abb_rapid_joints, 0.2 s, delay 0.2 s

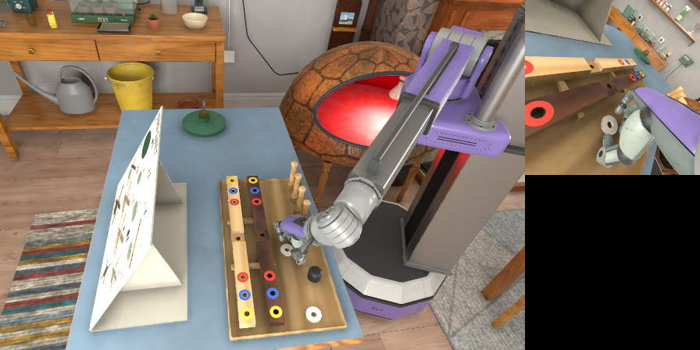R joints -68 81 282 -35 -95 114, 434 634 10, 0 0 -100, 72 -70 0, 22, tips 17 20 105, 17 76 105, 6 36 87, -9 31 78, -18 32 70. Torso joints 640. Camera 427 1177 730, 13 -73 -67, -97 -24 8
MoveAbsJ [-68.4,80.6,281.6,-34.7,-95.3,114.2], vmax, fine, tool0;
g_MoveTo 21.6;
Set_thumb [16.5,19.8,105.4];
Set_index [16.6,76.3,104.9];
Set_middle [6.3,36.5,87.1];
Set_ring [-8.5,31.3,78.1];
Set_little [-18.3,31.8,70.2];
Set_torso [640.4];

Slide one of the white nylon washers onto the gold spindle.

MoveAbsJ [-68.3,80.0,283.0,-34.6,-94.7,114.5], vmax, fine, tool0;
g_MoveTo 21.2;
Set_thumb [16.6,21.2,104.9];
Set_index [16.6,74.8,105.4];
Set_middle [6.2,35.9,86.8];
Set_ring [-8.5,31.2,77.5];
Set_little [-18.0,32.0,70.5];
